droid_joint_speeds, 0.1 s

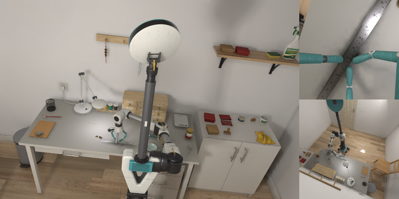R joints 90 -5 -88 58 -99 89 -113, 567 196 -7, -3 -1 -100, 100 -6 -3, 22, tips 0 -22 167, 14 8 166, -12 8 167. Torso joints 221. Base. Camera -927 41 1503, 83 -4 -56, 3 -99 10

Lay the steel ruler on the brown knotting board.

[0.10, -0.01, 0.06, -0.01, 0.06, 0.10, 0.00, 0.90, 0.000, 0.000, 0.000, 0.000, 0.000, 0.000, 0.000, 0.000, 0.000, 0.000, 0.000, 0.000, 0.00]
